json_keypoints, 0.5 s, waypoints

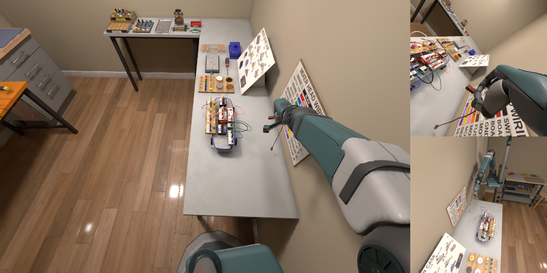R 297 616 328, 23 16 -96, 16 97 20, 0, tips 18 40 107, 19 52 109, 7 45 62. Base. Head 82 58. Camera -49 241 855, 7 52 -85, 99 -14 0
{"arm": {"points": [269.6, 595.9, 442.7, 295.7, 605.9, 325.6, 298.9, 625.2, 329.7], "thumb": [17.9, 40.4, 107.3], "index": [19.0, 51.8, 108.6], "middle": [6.6, 45.2, 62.2]}, "base": [0.0, 0.0, 0.000], "head": [1.431, 1.014]}

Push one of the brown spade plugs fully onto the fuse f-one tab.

{"arm": {"points": [269.4, 595.1, 442.5, 295.6, 605.0, 325.4, 298.9, 624.7, 329.5], "thumb": [20.0, 54.7, 98.1], "index": [22.1, 38.6, 99.3], "middle": [6.6, 45.2, 62.4]}, "base": [-62.4, 3.9, -0.125]}
